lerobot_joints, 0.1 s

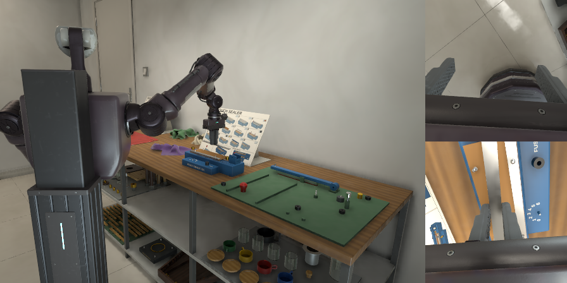R joints -32 137 8 85 -59 41 -101, 498 -476 894, 0 0 -100, -58 82 0, 15. L joints 23 -5 7 78 -37 -103 32, 554 185 648, 0 0 -100, 0 -100 0, 110. Torso joints 578. Base. Camera -911 -370 1237, 97 -7 -23, -7 -100 2
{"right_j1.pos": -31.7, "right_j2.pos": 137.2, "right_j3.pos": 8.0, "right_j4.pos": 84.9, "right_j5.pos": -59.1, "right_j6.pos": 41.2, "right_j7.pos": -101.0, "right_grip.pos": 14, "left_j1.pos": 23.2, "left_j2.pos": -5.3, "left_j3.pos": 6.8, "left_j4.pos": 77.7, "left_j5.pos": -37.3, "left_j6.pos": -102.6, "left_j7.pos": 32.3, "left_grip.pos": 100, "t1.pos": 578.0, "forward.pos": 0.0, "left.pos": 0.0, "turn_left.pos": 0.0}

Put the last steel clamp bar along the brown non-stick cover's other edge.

{"right_j1.pos": -41.9, "right_j2.pos": 139.1, "right_j3.pos": 16.1, "right_j4.pos": 75.3, "right_j5.pos": -61.8, "right_j6.pos": 42.1, "right_j7.pos": -108.6, "right_grip.pos": 9, "left_j1.pos": 23.2, "left_j2.pos": -5.4, "left_j3.pos": 6.9, "left_j4.pos": 77.7, "left_j5.pos": -37.3, "left_j6.pos": -102.7, "left_j7.pos": 32.3, "left_grip.pos": 100, "t1.pos": 578.1, "forward.pos": -0.1, "left.pos": 0.0, "turn_left.pos": 0.0}
